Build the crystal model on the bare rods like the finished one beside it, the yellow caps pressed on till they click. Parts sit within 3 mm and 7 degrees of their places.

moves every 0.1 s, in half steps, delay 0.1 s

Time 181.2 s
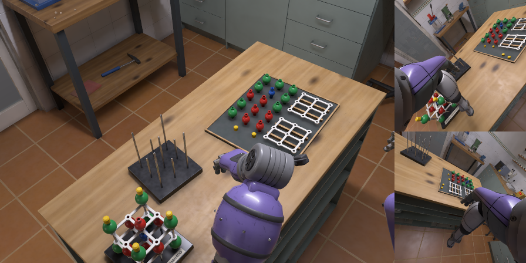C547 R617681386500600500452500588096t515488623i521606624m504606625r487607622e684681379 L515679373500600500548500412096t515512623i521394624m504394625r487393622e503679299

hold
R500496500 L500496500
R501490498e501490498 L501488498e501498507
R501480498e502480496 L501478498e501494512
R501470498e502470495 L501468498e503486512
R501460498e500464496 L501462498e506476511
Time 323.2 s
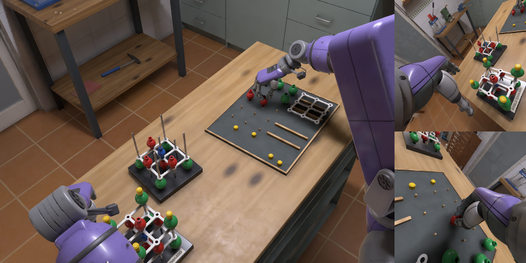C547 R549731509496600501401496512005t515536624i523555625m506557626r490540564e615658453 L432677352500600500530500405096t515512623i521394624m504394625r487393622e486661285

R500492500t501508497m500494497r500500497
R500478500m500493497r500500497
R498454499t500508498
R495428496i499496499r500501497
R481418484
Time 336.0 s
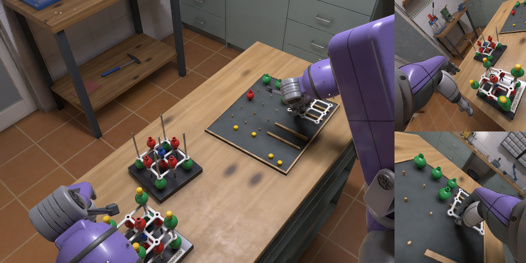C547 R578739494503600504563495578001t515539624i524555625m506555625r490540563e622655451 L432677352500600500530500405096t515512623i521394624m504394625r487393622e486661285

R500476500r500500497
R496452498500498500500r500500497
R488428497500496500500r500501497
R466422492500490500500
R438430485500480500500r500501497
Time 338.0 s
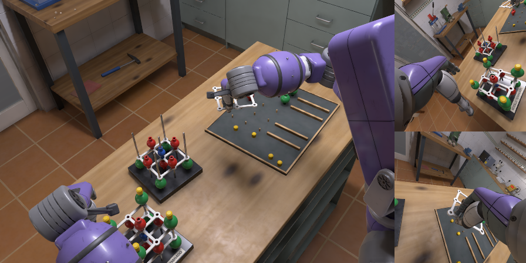C547 R509694453499600505484495599001t515539624i524555626m506555625r490543556e582659453 L432677352500600500530500405096t515512623i521394624m504394625r487393622e486661285

R430480435500474500500e435492484
R427486440500472500500e436496480
R425492444500472500500e437500478
R423494447499472502500e441498476
R424500450500474500500e442500472
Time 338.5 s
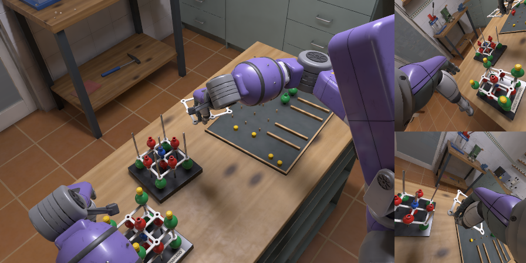C547 R489690437499600505460495592001t515539624i524555626m506555625r490543556e565658447 L432677352500600500530500405096t515512623i521394624m504394625r487393622e486661285

R426498451499474502500e447498472
R424500450499474502500
R427502453500474500500
R425498453502472501500
R438500459501478503500
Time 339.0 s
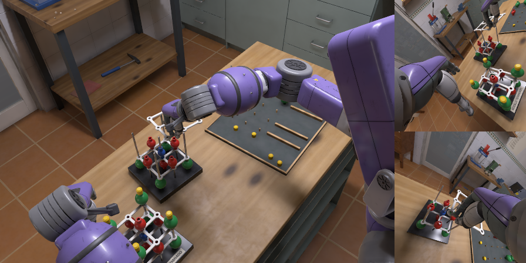C547 R469690424498600504440495580001t515539624i524555626m506555625r490543556e551658439 L432677352500600500530500405096t515512623i521394624m504394625r487393622e486661285

R453500468499484502500
R471500482499490502500
hold
hold
hold
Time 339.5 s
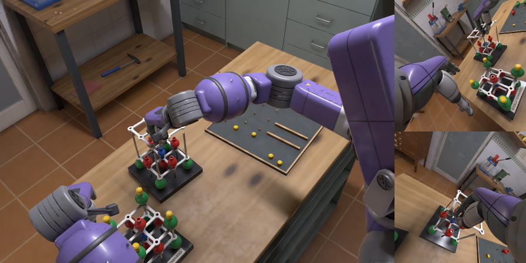C547 R462690419496600504433495574001t515539624i524555626m506555625r490543556e546658435 L432677352500600500530500405096t515512623i521394624m504394625r487393622e486661285

hold
R500506500502500501500
R500510500504500502500
R503516499506500505500t502519492i497488495r500501500
R503518499508500506500
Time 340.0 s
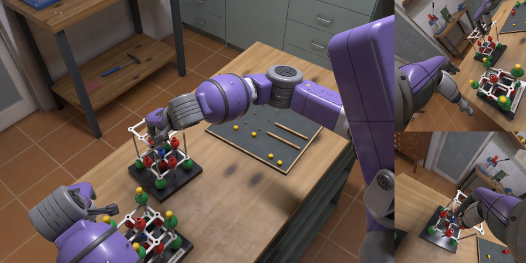C547 R462692420494600506433492574001t515539624i524555626m506555625r490543556e547659435 L432677352500600500530500405096t515512623i521394624m504394625r487393622e486661285

R503518499507500504500
R501512498505500503500
R500516500e504500502
R500520500
R500522500
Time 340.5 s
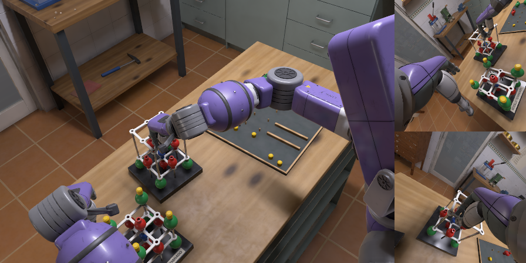C547 R462696420492599510434487574001t515539624i523555626m506555625r490543556e547660436 L432677352500600500530500405096t515512623i521394624m504394625r487393622e486660285

R500526500
R500526500
R500530500
R500544500
R500554500
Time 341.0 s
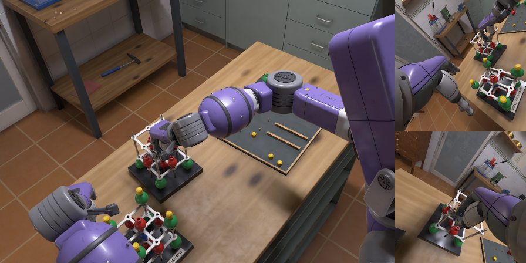C547 R463705420492599510434487574001t515538624i523555625m506555625r490543556e548665435 L432677352500600500530500405096t515512623i521394624m504394625r487393622e486661285

R500546500
R500534500
R500518500
R500506500
hold
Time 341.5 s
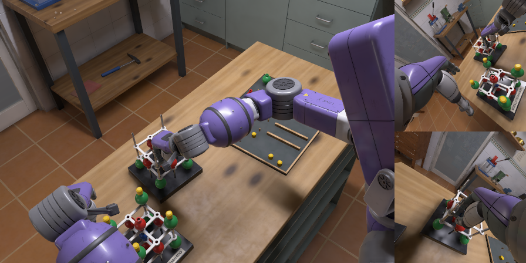C547 R463713420492599510434487574001t515538624i523555625m506555625r490543556e548669435 L432677352500600500530500405096t515512623i521394624m504394625r487393622e486661285

hold
Rt500510497i499494498m500494498
Rt500499500i500499500m500499500
Ri500501500m500501500
Rt500499500i500502500m500502500
Rt500499500i500503500m500503500
Rt500498500i500503500m500503500
Rt500495500i500505500m500504500r500498504
